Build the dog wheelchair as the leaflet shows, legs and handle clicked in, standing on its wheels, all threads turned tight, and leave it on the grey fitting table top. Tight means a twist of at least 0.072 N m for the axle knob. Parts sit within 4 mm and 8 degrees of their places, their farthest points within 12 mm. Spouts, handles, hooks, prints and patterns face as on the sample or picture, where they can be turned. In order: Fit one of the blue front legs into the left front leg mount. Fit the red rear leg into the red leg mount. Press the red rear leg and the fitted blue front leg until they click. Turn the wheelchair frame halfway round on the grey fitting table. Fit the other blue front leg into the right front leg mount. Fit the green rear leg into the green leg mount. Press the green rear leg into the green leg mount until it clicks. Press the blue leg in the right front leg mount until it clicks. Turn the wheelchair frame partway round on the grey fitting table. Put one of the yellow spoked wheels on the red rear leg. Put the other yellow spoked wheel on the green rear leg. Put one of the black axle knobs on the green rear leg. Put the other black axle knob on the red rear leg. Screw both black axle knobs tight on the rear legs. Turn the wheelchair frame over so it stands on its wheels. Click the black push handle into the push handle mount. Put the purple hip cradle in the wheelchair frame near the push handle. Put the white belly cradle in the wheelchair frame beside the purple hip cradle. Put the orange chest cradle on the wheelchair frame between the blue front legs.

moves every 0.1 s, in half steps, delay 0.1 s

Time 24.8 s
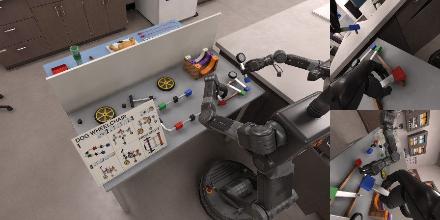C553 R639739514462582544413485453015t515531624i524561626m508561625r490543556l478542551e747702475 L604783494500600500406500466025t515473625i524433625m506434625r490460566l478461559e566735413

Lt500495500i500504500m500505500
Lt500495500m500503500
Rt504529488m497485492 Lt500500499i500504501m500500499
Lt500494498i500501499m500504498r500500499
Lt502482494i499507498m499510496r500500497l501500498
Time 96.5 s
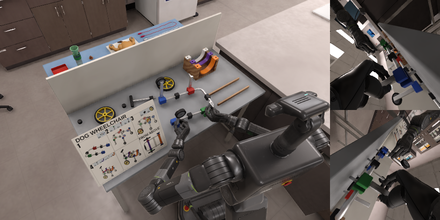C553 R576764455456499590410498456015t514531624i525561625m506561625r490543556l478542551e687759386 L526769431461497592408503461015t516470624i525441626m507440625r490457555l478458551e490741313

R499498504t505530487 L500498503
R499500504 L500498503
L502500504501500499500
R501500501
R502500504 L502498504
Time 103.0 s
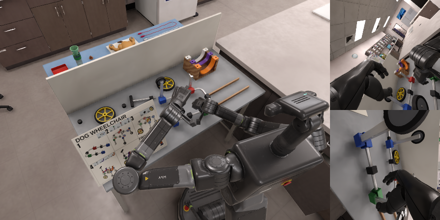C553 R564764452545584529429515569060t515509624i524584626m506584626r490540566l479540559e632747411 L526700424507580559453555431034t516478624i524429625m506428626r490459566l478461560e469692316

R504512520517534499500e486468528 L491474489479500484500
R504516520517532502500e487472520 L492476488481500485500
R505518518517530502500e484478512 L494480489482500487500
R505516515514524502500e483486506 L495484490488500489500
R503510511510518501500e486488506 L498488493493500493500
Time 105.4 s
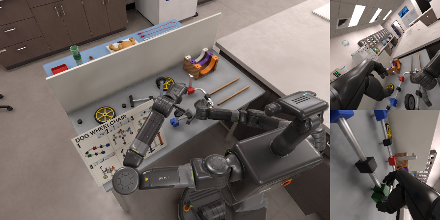C553 R571778461556579525459500591057t515511624i523583626m506583626r490540566l479539559e633739420 L523694420520588542461547421034t516478624i524429625m506428626r490459566l478461560e469689317

hold
hold
hold
R506500500501500499500t500505500i500495500m500495500
R507502501
R507502501m500495500
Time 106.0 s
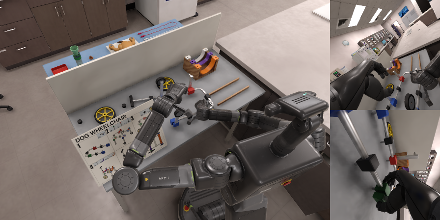C553 R572779461556579525459500591054t515512624i523581626m506581626r490540566l479539559e634740419 L523694420520588542461547421034t516478624i524429625m506428626r490459566l478461560e469689317

R506502500t500499500i500495500m500494500
Ri500494500m500494500
R503500500m500494500
Ri500494500m500499500
Rt501506500i500497500m500497499r500500499
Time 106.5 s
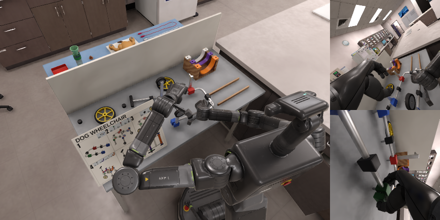C553 R572780462557579525459500591047t514512624i523573626m506573626r490540566l479539559e634740419 L523694420520588542461547421034t516478624i524429625m506428626r490459566l478461560e469689317

Rt502521497i499492498m500492497r500500497l500501498
Rt503535491i498485495m499484494l501500497
Rt504543486i498479493m499481492r500500497l501500497
Rr500500497l501500498
Rt504544485i498479494m499480493r500500497l500500498
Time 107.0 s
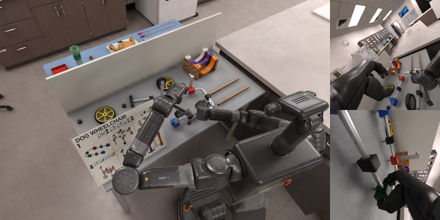C553 R572780462557579525459501591039t515516624i523570625m506570624r490540563l479540557e634740419 L523694420520588542461547421034t516478624i524429625m506428626r490459566l478461560e469689317

Rr500500497l500500498
Rt505544484m499481493r500500497l500500498
Rl500500498
Rt505545484m500481492r500501497l500501498
Rl500501498
Rl500501498
Rr500501497l500501498
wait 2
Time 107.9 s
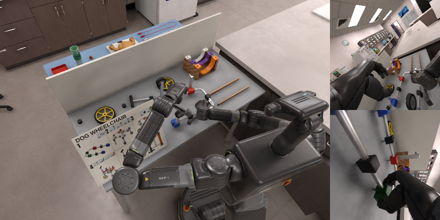C553 R572780462557579524460501591039t514515624i523569625m507569625r490543558l478542552e634740419 L523694420520588542461547421034t516478624i524429625m506428626r490459566l478461560e469689317

Rr500500498l500500499
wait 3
Rt503533491i499486496m499487495 Lt499503500i500497500m500497500
Rt501510499i500496499m500496499 Lt499509500i500491500m500491500
Rt500499500i500501500m500501500r500500501 Lt500511500i500489500m500489500
Rt500499500i500502500r500500501
Rt500499500i500502500m500502500
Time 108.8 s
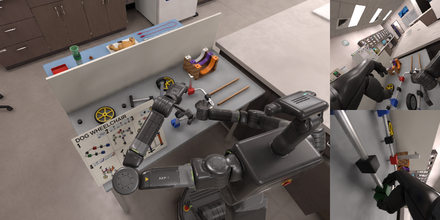C553 R572780462557579525459501591042t514513625i523570625m507570625r490544557l478542551e634740419 L523694420520588542461547421052t515486625i524419625m506419626r490459566l478461560e469689317

Rt500499500i500503500m500503500 Lt500502500
Rt500497499i500506500m500507500r500499501l500499502
Rt501496499i500510500m500510500r500499502l500498504
Rt501498500i500509500m500509500r500497504l501497507
Rt501501500r500499503l500499504
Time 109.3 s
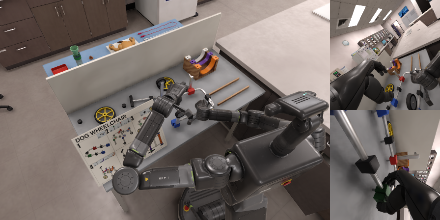C553 R572780462556579525459500591052t514509624i523576625m507577625r490543558l478541553e634740419 L523694420520588542461547421057t515489625i524417625m506417626r490459566l478461560e469689317

R501496499r500497504l501499503
R494484495t500502500r500498503l500500502 L510498501497498503500
R484470491r500499503l500500502 L519498503495494506500
R474458487499500501500t500501500r500500502l500500502 L527500509489492509500
R471450487497498503500 L536502511486490512500
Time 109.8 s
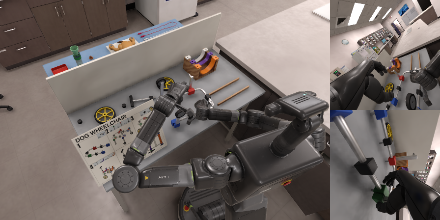C553 R570777461556579525459500591057t515510624i523582625m507582625r490540564l478539558e632739419 L525695421518590541462545419057t515489625i524417625m506417626r490459566l478461560e469690320

R471438487495494512500r500500501 L542504514485486513500
R477428487494490522500 L545506516484484515500
R484424488493486526500e518486519 L546510518481484515500e516480593
R491428489492484530500e526488519 L545514516481484515500
R498430487492480530500 L545520516481482515500
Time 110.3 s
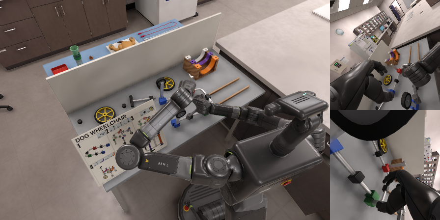C553 R562761457544587525453498588056t515511624i523582625m507582625r490540565l478539560e631735422 L534697424503596528468527409057t515489625i524417625m506417626r490459566l478461560e470688342

R505436488490478529500 L542524516482482514500
R514444491490478526500 L542532516481484512500
R522448490488476525500e556494519 L542538519479484514500
R533454490487474523500e567494518 L543546521481482515500
R546460494487474520500 L541552521484482515500
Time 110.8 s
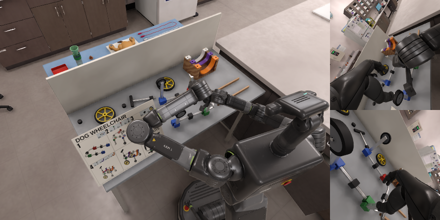C553 R563745455515596522437492577056t515511624i523582625m507582625r490540565l478539560e642734426 L544705429488599509481506402057t515489625i524417625m506417626r490459566l478461560e479683365

R562468494487472520500 L539562522484482515500
R576476496485472519500 L535566521482484516500
R592486500485474516500 L529572521485484519500
R603496502485476513500 L524576522488482519500
R606504502488482510500 L514578521491482519500
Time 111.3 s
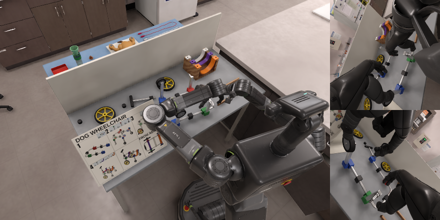C553 R582738454492599509420488559056t515511624i523582625m507582625r490540566l478539560e673736424 L553725435472595489499488401057t515489625i524417625m506417626r490459566l478461560e496687386

R608508503491488510500 L507578520492484520500e544522535
R606510502493494507500 L495578517494484522500
R606510502496498507500 L487574515497484524500
R605508504500502506500 L478572512500484524500
R606508502505506507500 L471568511503486524500
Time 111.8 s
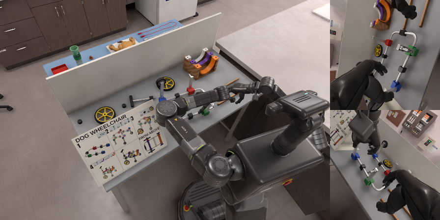C553 R608740455484599502417485553056t515511624i523582625m507582625r490540566l478539560e698735413 L553743440458588478516483403057t515489625i524417625m506417626r490459566l478461560e505693392

R606506502509510508500e596468412 L462564509503486524500
R601506502512514511500e582476401 L455560508504486525500
R591508507518518513500e553502394 L451560507505486524500
R580512513522520515500e529524394 L449556505507486522500
R560518517522520515500 L453550504505488521500
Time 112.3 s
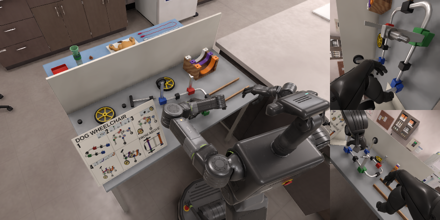C553 R636742457474596514425471559056t515511624i523582625m507582625r490540566l478539560e721729388 L542761443442577472533491406057t515489625i524417625m506417626r490459566l478461560e511701395

R543522518520520513500 L459542503505490518500
R526520516516516512500 L469530501503494514500
R515512511510510507500 L477516501503496508500
R506504505 L487508499502498504500
hold
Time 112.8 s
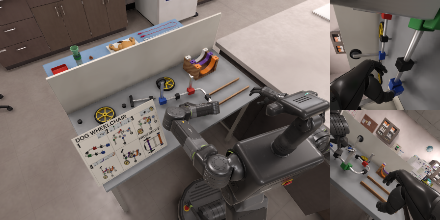C553 R646747463467588533439453564056t515511624i523582625m507582625r490540566l478539560e719738371 L532771443434569470541500409057t515489625i524417625m506417626r490459566l478461560e513706395

hold
hold
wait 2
R496498496 L497498497
hold
hold
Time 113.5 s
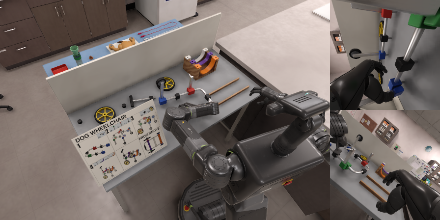C553 R646747463467588533439453564056t515511624i523582625m507582625r490540566l478539560e719738371 L532771443433568470541500409057t515489625i524417625m506417626r490459566l478461560e513707395

hold
L491510489500498500500e494498497
L483520480
L478524480500498500500
L477524484
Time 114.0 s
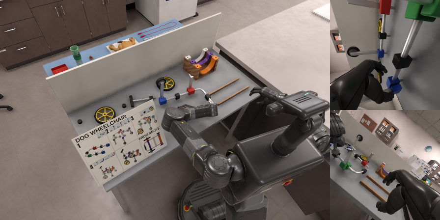C553 R646747463467588533439453564056t515511624i523582625m507582625r490540566l478539560e719739371 L529775441434568469542500409057t515489625i524417625m506417626r490459566l478461560e511708393

L477522487
L478520488
R499498499 L487512494
hold
hold
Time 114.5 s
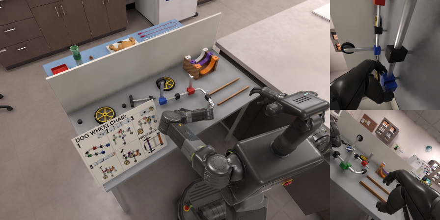C553 R646747463467588533439453564056t515511624i523582625m507582625r490540566l478539560e719739371 L525779439434568469542500409057t515489625i524417625m506417626r490459566l478461560e509710391

hold
L497500497t500495500i500505500m500505500
L496502496
L496502496t500495500i500505500m500505500
L496502496t500501500i500505500m500506500
Lt500501500i500505500m500506500
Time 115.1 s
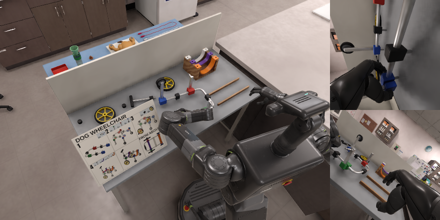C553 R646747463467588533439453564056t515511624i523582625m507582625r490540566l478539560e719739371 L524779438434568469542500409049t515486625i524422625m506422626r490459566l478461560e508710391

Li500505500m500506500
Li500505500m500503500
Li500505500m500500499
L500498497t500498500i499500500m500502499
Lt501487498i499504499m500506498r500500499l501499499
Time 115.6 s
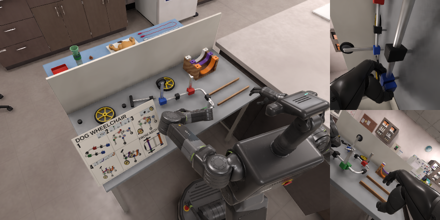C553 R646747463467588533439453564056t515511624i523582625m507582625r490540566l478539560e719739371 L524780438434568469542500409045t515488625i524428626m506427625r490459566l478461560e508710391

Lt502471494i499511497m500513496r500500497l501499497
Lt503458487i498519494m499519492
Lt504457486i498521494m499521492r500500497l501500497
Lt504456485i498522494m499523492r500500497l500500498
Li498521494l500500498
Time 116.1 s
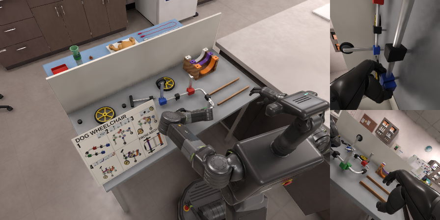C553 R646747463467588533439453564056t515511624i523582625m507582625r490540566l478539560e719739371 L524780438434568469542500409039t515484624i523430625m506430624r490459563l479460557e508710391

Lm499521492r500500497l500500498
Lt504456484r500500497l500499498
Ll500499498
Lm499521491r500499497l500499498
Ll500499498
Ll500499498
Lr500499499
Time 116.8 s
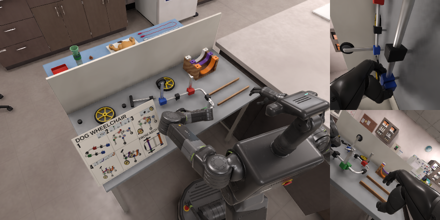C553 R646747463467588533439453564056t515511624i523582625m507582625r490540566l478539560e719739371 L524780438434568469542500409039t515484624i523430625m507430625r490459557l478459552e508710391

Lt504458486i498520494m499520492
Lt501479496i499510498m499510497
Lt500501500i499500500m500501500r500501500l500500501
Li500499500m500499500
Lt500501500i500498500m500499500
Lt500501500i500498500m500498500
Lt500502500i500497500m500497500
Lt500505500i500492500m500490500r500500503l500500501
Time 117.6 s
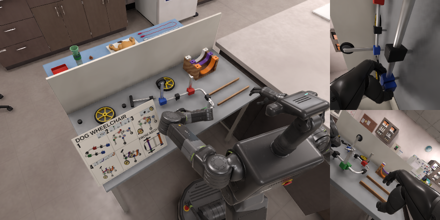C553 R646747463467588533439453564056t515511624i523582625m507582625r490540566l478539560e719739371 L524780438434568469542500409046t515488624i523427626m507427626r490459557l478458552e508710391

Lt500504500i500491500m500490500r500501504l501503503
Lt500501500r499499505l500502503
Lr500501506l501503504
Lt500498500l501502504
Ll501501504
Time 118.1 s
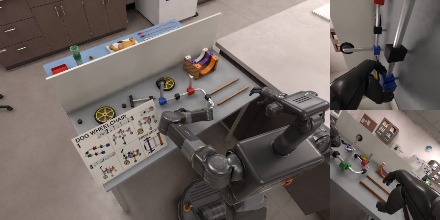C553 R646747463467588533439453564056t515511624i523582625m507582625r490540566l478539560e719739371 L524780438434568469542500409057t515490624i523418626m507417626r490460563l479461556e508710391

L504492501r500500502l501500503
L516480506l500499503
L529468513l500499501
R499498499 L535460515501500499500
L543458515502504491500
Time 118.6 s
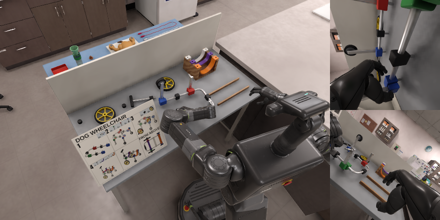C553 R646747463467588533439453564056t515511624i523582625m507582625r490540566l478539560e719739371 L529775440434568469542500409056t515489624i523418626m507417626r490460566l479461560e510709392

L550456513503510481500e503474508
L553458516504514471500e496474504
L549464517508512467500e490482499
L540472518510506466500e484490494
L532478518511500464500
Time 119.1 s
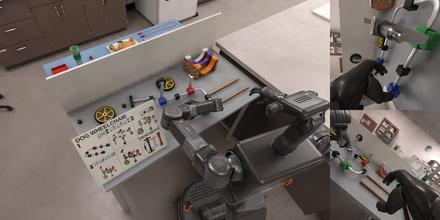C553 R646747463467588533439453564056t515511624i523582625m507582625r490540566l478539560e719739371 L543765445448582478534497406056t515489624i523418626m507417626r490460566l479461560e511703394

L522486517513496465500
L512492514517490467500
L503496508517488469500
L496500504517490472500
L493502505514492475500
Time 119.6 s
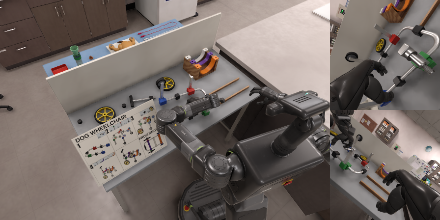C553 R646747463467588533439453564056t515511624i523582625m507582625r490540566l478539560e719739371 L548764450476596488539498408056t515489624i523418626m507417626r490460566l479461560e504705390

L493502505510494483500
L497500503507496490500
hold
hold
hold
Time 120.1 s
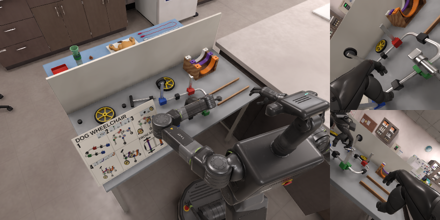C553 R646747463467588533439453564056t515511624i523582625m507582625r490540566l478539560e719739371 L548764451487599494543500410056t515489624i523418626m507417626r490460566l479461560e500708385

L497500497m499501500
L498512496t500495500i500505500m499506500
L498528496e503508500
L501540496t500495500m500506500e506514500
L501546496t500496500i500503500e507520498
L500542497t500492499i500504499m500504498r500500499l500500499
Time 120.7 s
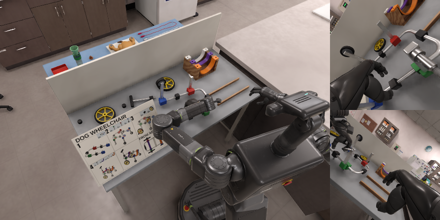C553 R646747463467588533439453564056t515511624i523582625m507582625r490540566l478539560e719739371 L548771451487599494543500410046t515484625i523423626m506424626r490460566l479461560e501711385

L499536499t500499500i500502500m500500499r499500500l500500499
L499526499t500499500l500501500
L499522499t500502500r500500501l500500501
L499512499t500501500m500500501
hold
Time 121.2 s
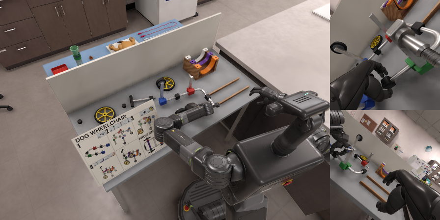C553 R646747463467588533439453564056t515511624i523582625m507582625r490540566l478539560e719739371 L548779451487599494543500410041t515481624i523425625m506425625r490460566l479461560e502714384

hold
Ll500500499
Lt500497500i500503500m500503500
Lt500495500i500505500m500505500
Li500505500m500505500
Lt500496500i500505500m500505500
Lt500496500i500505500m500505500
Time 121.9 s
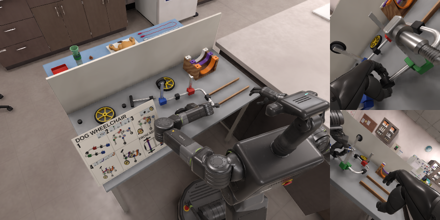C553 R646747463467588533439453564056t515511624i523582625m507582625r490540566l478539560e719739371 L548779451487599494543500410034t515478624i523429626m506429626r490460566l478461559e502715384

Lt500496500i500505500m500505500
Lt500496500i500505500m500505500
Lt500501500i500506500m500506500
Lt500492498i500505499m500504498r500500499
Lt502475492i499512496m500511495r500500497l501500498
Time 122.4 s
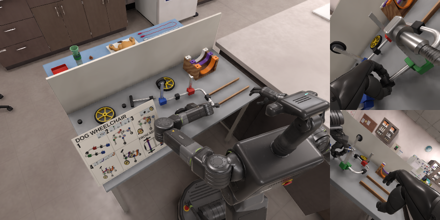C553 R646747463467588533439453564056t515511624i523582625m507582625r490540566l478539560e719739371 L548779451487599494543500410026t515475625i524435626m506435626r490460566l478461559e502715384

Lt505459483i498517493m499516491
Lt505457480i497519492m499518491r500500497l501499497
L499498499t505457480i496521491m499520490r500500497
Lt505458480r500500497l501500498
Lr500500497l500500498
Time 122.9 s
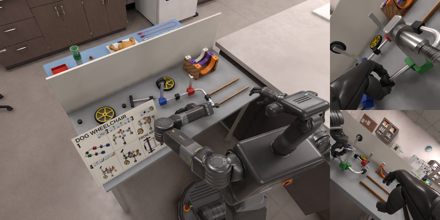C553 R646747463467588533439453564056t515511624i523582625m507582625r490540566l478539560e719739371 L548779451487599494543500410022t515473624i523436625m507436625r490460562l479460556e502715384

Lr500500497l500500498
hold
Lr500499497l500499498
L497498494500506500500
L494496492500514500500
L491494489500522500500r499499499l500499498
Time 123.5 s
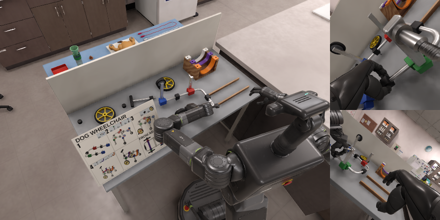C553 R646747463467588533439453564056t515511624i523582625m507582625r490540566l478539560e719739371 L548779450487599495540500408022t516473624i522436625m507436625r491459558l479459553e502715384

L488492489500530500500
L490492491501536499500
L490494491501536499500t502459480i499523491m498519491r500499499e466476478
L488496492500536500500e471478479
L487494496500538500500e471480476
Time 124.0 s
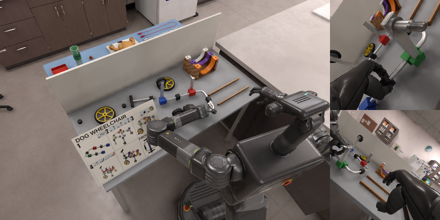C553 R646747463467588533439453564056t515511624i523582625m507582625r490540566l478539560e719739371 L545779448486599498512500401021t520472624i523435626m506438625r490458556l478458551e494711378

L486496498501538499500t497459481m500517492r500499499e472484474
L484496499501538499500e475478480
L482496502500538500500e478478483
L480496507500538500500e482476487
L478496510500538500500
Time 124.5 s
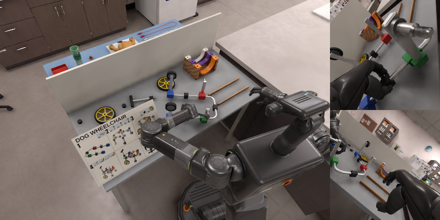C553 R646747463467588533439453564056t515511624i523582625m507582625r490540566l478539560e719739371 L541779449486599503474500403021t519473624i524435626m506438625r490457556l478458551e486705372

L475496515501538499500
L474496520500538497500t498459480m499518491
L473496524499538499500
L474496528500536500500
L475496531500536500500
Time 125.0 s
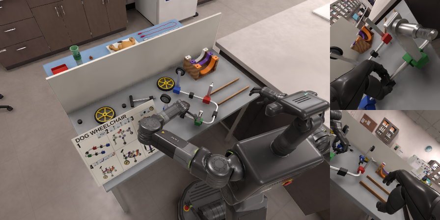C553 R646747463467588533439453564056t515511624i523582625m507582625r490540566l478539560e719738371 L534779454488599507446499416021t519473624i524436626m507438625r490457556l478458551e485698373

L473496532500536500500
L475498534501534499500t498459480i496522491
L483502525501528499500
L489500515501520499500
L495498506500510500500
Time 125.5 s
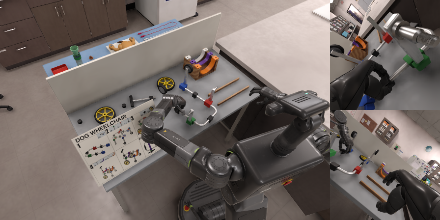C553 R646747463467588533439453564056t515511624i523582625m507582625r490540566l478539560e719738371 L528779463492599511424501435021t517473624i522436626m507437625r490457556l478458551e489703376

hold
hold
hold
Rt500506500i500495500m500495500 L500500497t498476492i499513496m499511496
Rt500511500i500489500m500490500 Lt500498500i500501500m500501500
Rt500505500i500498500m500498500 Lt500501500i500499500m500499500
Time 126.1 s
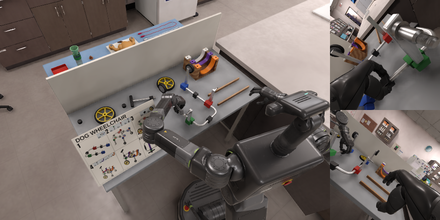C553 R646747463467588533439453564055t515512624i523581625m507582625r490540566l478539560e719738371 L528779464492599511424500436022t516473624i522435626m507437625r490457556l478458551e490703377

Rt501517497i500493499m499493498r500501499l500500498 Lt500501500i500498500m500499500
Rt500501500i500497500m500497500r500500501l501500500 Lt500501500i500498500m500498500
Rt500502501 Lt500502500i500498500m500498500
Rt500498502i500498501m500497502l500500501 Lt500506499i500493499m500492499r500502502l500501501
Rt501512498i500494499m500495499r500500499l500500499 Lt499507500i501492500m500490500r500502506l501502506
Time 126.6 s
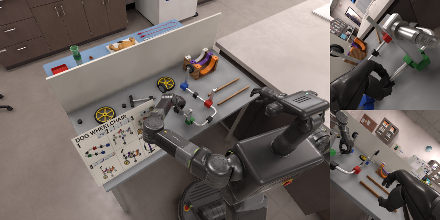C553 R646747463467588533439453564035t515523624i523572625m506573625r490540566l479539559e719738371 L528780464492599510423500436028t516476625i523433626m507434626r490457556l478458551e490703377

Rt500501500i500499500m500499500r499500500l500499500 Lt499505500m500492500r500501505l500501504
Rm500499500l500499500 Li501497500r500501503l500501503
Rm500501501l500500501 Lr500500505l500500502
hold
L499490499r500500504e499488501
